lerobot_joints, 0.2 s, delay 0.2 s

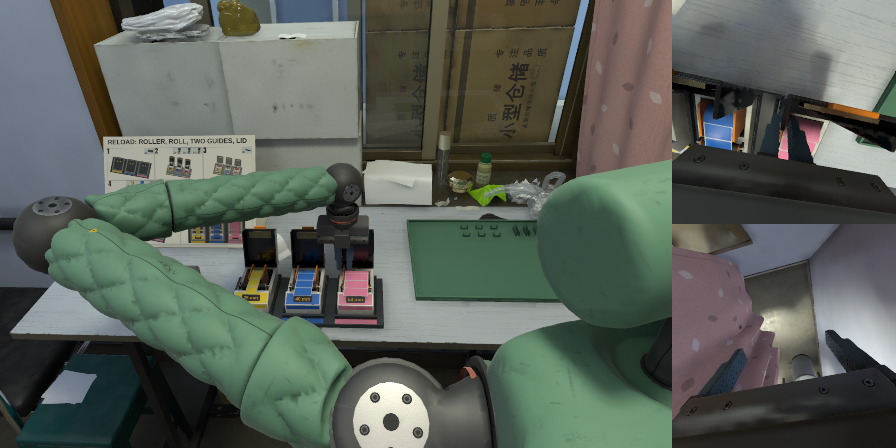R joints -29 128 28 93 122 -82 20, 755 -519 277, 0 0 -100, 0 -100 0, 110. L joints 118 66 -119 128 96 -81 58, 593 322 72, 0 0 -100, -1 -100 0, 12. Torso joints 455. Base. Camera -219 263 726, 83 8 -56, 6 -100 -4
{"right_j1.pos": -29.4, "right_j2.pos": 127.8, "right_j3.pos": 28.4, "right_j4.pos": 93.4, "right_j5.pos": 122.0, "right_j6.pos": -81.9, "right_j7.pos": 19.9, "right_grip.pos": 100, "left_j1.pos": 118.3, "left_j2.pos": 66.4, "left_j3.pos": -118.8, "left_j4.pos": 128.4, "left_j5.pos": 96.4, "left_j6.pos": -81.1, "left_j7.pos": 58.2, "left_grip.pos": 11, "t1.pos": 455.0, "forward.pos": 0.0, "left.pos": 0.0, "turn_left.pos": 0.0}

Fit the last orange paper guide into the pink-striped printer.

{"right_j1.pos": -29.4, "right_j2.pos": 127.8, "right_j3.pos": 28.4, "right_j4.pos": 93.4, "right_j5.pos": 122.0, "right_j6.pos": -81.9, "right_j7.pos": 20.0, "right_grip.pos": 100, "left_j1.pos": 119.0, "left_j2.pos": 66.5, "left_j3.pos": -118.0, "left_j4.pos": 128.3, "left_j5.pos": 97.4, "left_j6.pos": -82.2, "left_j7.pos": 58.0, "left_grip.pos": 11, "t1.pos": 455.1, "forward.pos": 0.0, "left.pos": 0.0, "turn_left.pos": 0.0}
